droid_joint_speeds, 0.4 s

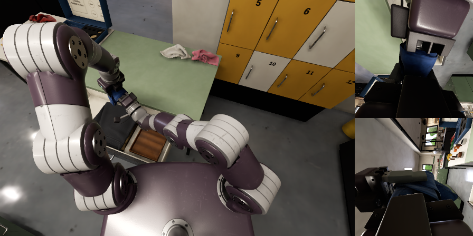R joints -48 50 73 17 0 -71 82, 490 295 420, 62 70 36, 34 18 -92, 16. L joints 7 19 16 105 -32 26 -110, 486 292 402, 25 27 -93, -75 66 -1, 49. Torso joints 788. Base. Head 0 60. Camera 9 2 974, 50 0 -87, 0 -100 0

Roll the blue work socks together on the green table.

[0.01, 0.00, 0.00, 0.00, -0.01, 0.00, 0.00, 0.83, 0.00, 0.00, 0.00, 0.00, -0.01, 0.00, 0.01, 0.49, 0.000, 0.000, 0.000, 0.000, 0.00, 0.00]
